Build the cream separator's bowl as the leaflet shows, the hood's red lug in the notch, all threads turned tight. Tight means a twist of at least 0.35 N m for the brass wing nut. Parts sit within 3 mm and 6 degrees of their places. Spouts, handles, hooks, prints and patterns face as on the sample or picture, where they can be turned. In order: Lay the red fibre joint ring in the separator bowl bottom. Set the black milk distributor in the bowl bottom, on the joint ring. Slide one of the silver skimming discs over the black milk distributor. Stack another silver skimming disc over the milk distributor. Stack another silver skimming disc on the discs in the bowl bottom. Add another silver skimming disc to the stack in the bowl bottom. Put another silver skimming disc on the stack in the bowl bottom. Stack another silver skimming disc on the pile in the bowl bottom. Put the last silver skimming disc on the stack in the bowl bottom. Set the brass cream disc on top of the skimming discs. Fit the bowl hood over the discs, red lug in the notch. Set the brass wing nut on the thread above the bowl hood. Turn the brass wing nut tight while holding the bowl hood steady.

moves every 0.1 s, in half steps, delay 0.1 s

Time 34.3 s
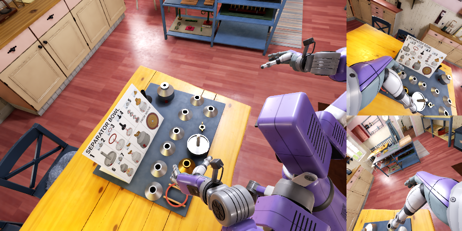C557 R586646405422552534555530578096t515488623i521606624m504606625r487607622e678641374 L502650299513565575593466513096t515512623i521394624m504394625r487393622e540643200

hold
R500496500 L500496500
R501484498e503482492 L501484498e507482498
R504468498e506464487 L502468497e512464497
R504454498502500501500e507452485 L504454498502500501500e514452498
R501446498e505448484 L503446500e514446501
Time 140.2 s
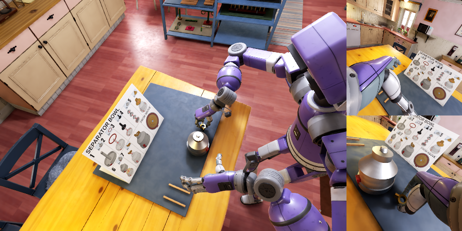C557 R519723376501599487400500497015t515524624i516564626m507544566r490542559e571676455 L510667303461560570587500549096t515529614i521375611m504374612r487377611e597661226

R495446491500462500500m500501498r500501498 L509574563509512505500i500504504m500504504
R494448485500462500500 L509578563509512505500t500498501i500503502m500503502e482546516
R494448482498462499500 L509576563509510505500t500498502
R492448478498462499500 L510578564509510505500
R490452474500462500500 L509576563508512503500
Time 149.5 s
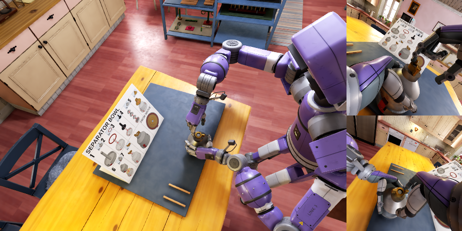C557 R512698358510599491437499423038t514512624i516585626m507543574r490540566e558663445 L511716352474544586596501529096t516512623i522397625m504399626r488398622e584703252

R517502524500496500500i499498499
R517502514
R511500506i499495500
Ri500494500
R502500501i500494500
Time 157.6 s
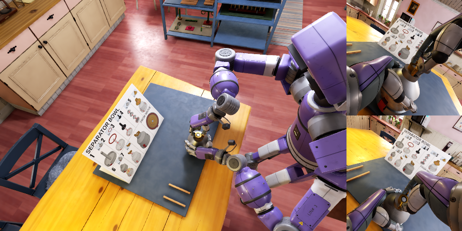C557 R511700350498599486401500517012t507528623i516565625m507545563r489543556e547662427 L511716352475544586596501528096t515512623i521396625m504400626r487398622e583703252

R502500504500526500500t523535485i505468485
R503500505501518498500
hold
hold
R502500504500490500500t518529490i502472488 Lt501482504i497510503m501509501r501506501
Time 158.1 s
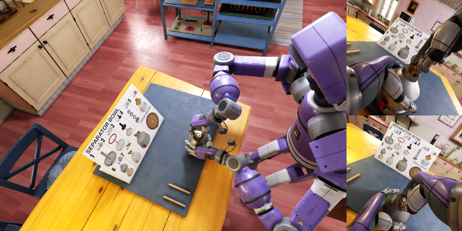C557 R511700350495599487406500533011t505528623i518564625m507545563r489543556e545663423 L511716352476544586596501526096t515512623i522396625m504400627r488398622e583702252

R502500504500476500500t509511498i500489497e509494527 Lt500493502i499504501m500504500r500502501
R503500502500468500500t499500500i499500500 Lt500501500i500501500m500499500r500499500
R501500498500468500500t496499499i497501500 Li499501500
R500500500498472499500t496498499i499501499 Lt500500501i499501500m500498500r500498500
R502498501498480499500t498498499i500501499 L502502497t500499501i498500500m500497500r500497500
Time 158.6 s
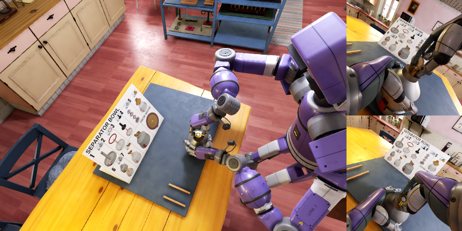C557 R512700350498599487401499512015t507526623i518567626m507545563r489543556e548662429 L511716352475544586596501528096t515517621i524393624m504399627r488398622e583702252

R500482503496488499500t500495500i500504500m500500501r500500501 L507494485t499500500i498497499m500494498r500494498
R498464509490496497500t505490501i499511500m500499505r500498505 L512486466t500503498i497492495m500488494r500489495
R492448529482500496500t507487501i498516500m500498507r500499505 L518474445t499511493i497486490m500485491r500486492
R488440554477500494500t508490501i498511500m500499507r500499505e540480565 L525464430t500511493i499491493m500485490r500486491e535448436
R483450576475500493500i498504500m500500506r501499505 L532462428t501506495i500492493r500492494e545436431
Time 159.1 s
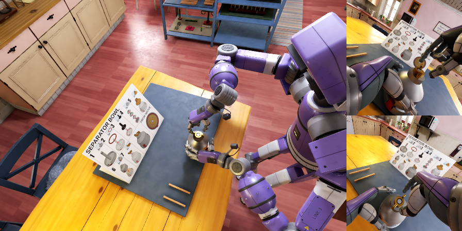C557 R511693353501598479400502502029t509517624i517578626m507543567r489542560e551661436 L513714345474544586596500529096t515523618i521386621m504387621r487386618e587699246

R478462585477500494500m500501504 L537464427t499502498i501496497m500496497e554432436
R477472587477500494500t501499500m500501503r500499503 L540468427t499500499e560430440
R479476581479500494500t501500500 L539472434t500499500e560430450
R483480566485500496500 L531478448e549440465
R489486543491500498500r500500501 L519486469e530458478
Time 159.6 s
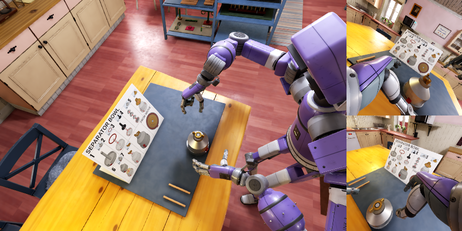C557 R505682374507590458400508501037t514511624i515582626m506544574r490540565e567659455 L524704325474544586596500529096t515528614i521378614m504378615r487378612e602680229

R495496519496500499500 L508496486
L502498494
R500500500
hold
hold
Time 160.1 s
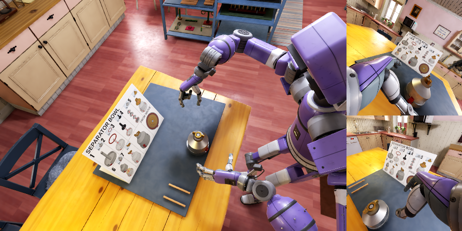C557 R504680380508588454400509500037t515511624i515582626m506544574r490540566e570659458 L526702321474544586596500529096t516528614i521378614m504378615r487378612e606674226

hold
hold
hold
hold
hold
